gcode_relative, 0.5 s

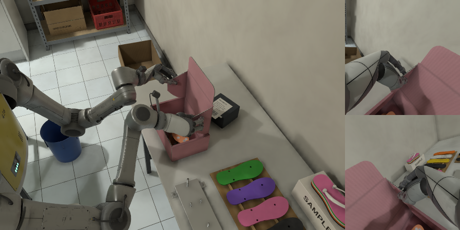R 726 99 212, 68 53 -50, 62 -79 2, 1, tips 18 45 133, 26 63 136, 6 61 136, -11 47 60. L 687 322 212, 81 -29 -50, -34 -94 -2, 0, tips 18 -45 133, 24 -63 136, 1 -58 135, -11 -47 60. Base. Camera 489 -622 1063, 13 66 -74, 98 -20 0

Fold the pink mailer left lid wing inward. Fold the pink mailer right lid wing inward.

T1 G91 G1 X-31.2 Y-5.0 Z-22.6 A0.0 B0.0 C0.0 S0.0
T2 G91 G1 X-31.6 Y-6.1 Z-23.5 A0.0 B0.0 C0.0 S0.3
T2 M100 (thumb) -0.5 0.7 0.2
